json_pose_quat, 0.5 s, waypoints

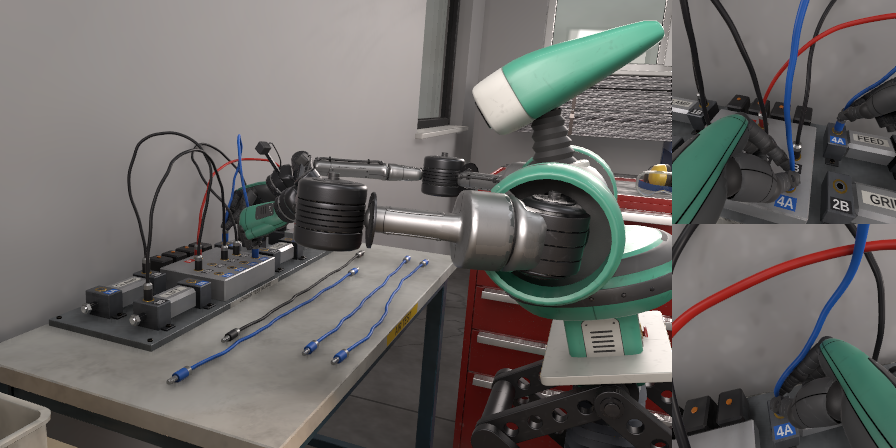R 807 -99 103, 31 56 -77, 87 -49 0, 0, tips 15 39 125, 16 54 126, 7 46 62, -10 43 56, -22 42 51. L 685 -23 96, 35 -53 -77, -86 -50 -4, 0, tips 18 -40 125, 16 -57 126, 6 -43 70, -10 -41 62, -21 -40 56. Base. Camera 44 1060 413, 38 -90 -21, -92 -40 5
{"right": {"position": [0.807, -0.099, 0.103], "rotation": [0.172, -0.813, -0.473, -0.292], "gripper": 0.000, "thumb": [0.015, 0.039, 0.125], "index": [0.016, 0.054, 0.126], "middle": [0.007, 0.046, 0.062], "ring": [-0.010, 0.043, 0.056], "little": [-0.022, 0.042, 0.051]}, "left": {"position": [0.685, -0.023, 0.096], "rotation": [0.152, 0.812, -0.475, 0.303], "gripper": 0.000, "thumb": [0.018, -0.040, 0.125], "index": [0.016, -0.057, 0.126], "middle": [0.006, -0.043, 0.070], "ring": [-0.010, -0.041, 0.062], "little": [-0.021, -0.040, 0.056]}, "base": [0.000, 0.000, 0.000]}

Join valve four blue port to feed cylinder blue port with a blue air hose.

{"right": {"position": [0.805, -0.101, 0.089], "rotation": [0.171, -0.814, -0.474, -0.290], "thumb": [0.019, 0.073, 0.108], "index": [0.023, 0.020, 0.108], "middle": [0.007, 0.045, 0.063], "little": [-0.021, 0.041, 0.052]}, "left": {"position": [0.686, -0.023, 0.099], "rotation": [0.152, 0.812, -0.475, 0.305], "thumb": [0.015, -0.049, 0.122], "index": [0.018, -0.046, 0.123]}}
